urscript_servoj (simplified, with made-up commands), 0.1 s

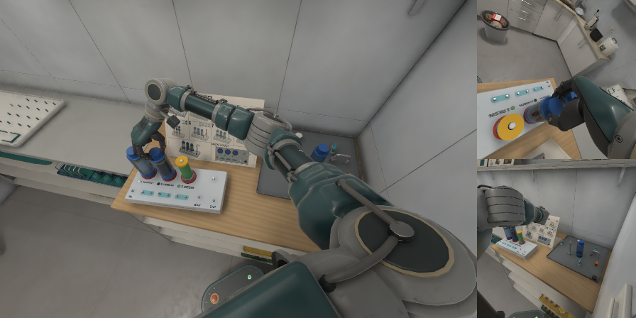R joints 62 15 -59 64 87 -77 -60, 592 49 212, 0 -1 -100, -13 99 -1, 33, tips 15 23 124, 24 71 125, 6 72 125, -10 40 62, -20 39 56. Torso joints 829. Base. Head -27 56. Camera 118 -36 738, 50 -25 -83, -45 -89 0
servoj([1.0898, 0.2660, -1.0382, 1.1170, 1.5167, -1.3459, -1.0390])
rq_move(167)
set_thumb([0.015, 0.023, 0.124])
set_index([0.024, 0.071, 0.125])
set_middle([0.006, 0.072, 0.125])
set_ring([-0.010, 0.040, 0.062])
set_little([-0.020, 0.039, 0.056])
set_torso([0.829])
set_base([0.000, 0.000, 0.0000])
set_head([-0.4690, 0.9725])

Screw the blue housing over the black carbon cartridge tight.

servoj([1.0206, 0.3682, -1.0535, 1.3771, 1.2574, -1.1405, -0.4475])
rq_move(206)
set_thumb([0.016, 0.039, 0.120])
set_index([0.023, 0.062, 0.123])
set_middle([0.006, 0.062, 0.122])
set_ring([-0.010, 0.040, 0.059])
set_little([-0.020, 0.040, 0.055])
set_base([0.000, 0.000, -0.0002])
set_head([-0.4678, 0.9723])
